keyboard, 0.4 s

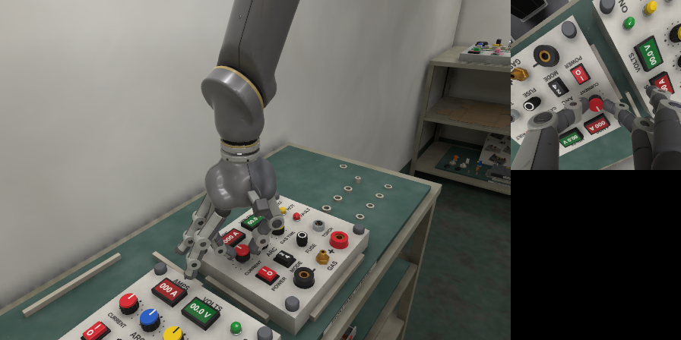R -43 408 476, -5 100 -2, -96 -5 -29, 21, tips 0 -23 176, 30 95 177, 0 21 178, -30 102 174. Base. Camera 501, -2 48 88, 100 5 0

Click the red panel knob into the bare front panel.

> f7 x1 thumb 0 -9 3 middle 0 14 4 ring 0 -5 4
